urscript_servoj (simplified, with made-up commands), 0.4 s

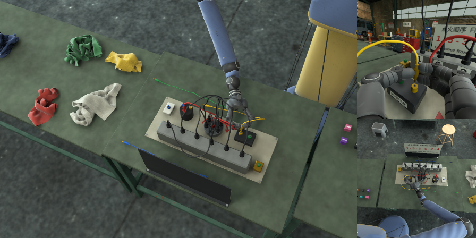R joints 36 62 -93 104 40 4 143, 713 -258 959, 81 58 -10, 59 -81 4, 5, tips 0 -16 158, 15 13 159, -15 12 160. Torso joints 932. Base. Camera 1499 11 2623, -36 -31 -88, -50 86 -9
servoj([0.6219, 1.0816, -1.6294, 1.8157, 0.6957, 0.0673, 2.4994])
rq_move(246)
set_thumb([0.000, -0.016, 0.158])
set_index([0.015, 0.013, 0.159])
set_middle([-0.015, 0.012, 0.160])
set_torso([0.932])
set_base([0.000, 0.000, 0.0000])

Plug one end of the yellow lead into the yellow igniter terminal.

servoj([0.6343, 1.0799, -1.6499, 1.8131, 0.7031, 0.0627, 2.4960])
rq_move(253)
set_thumb([0.000, -0.013, 0.157])
set_index([0.015, 0.011, 0.158])
set_middle([-0.015, 0.009, 0.159])
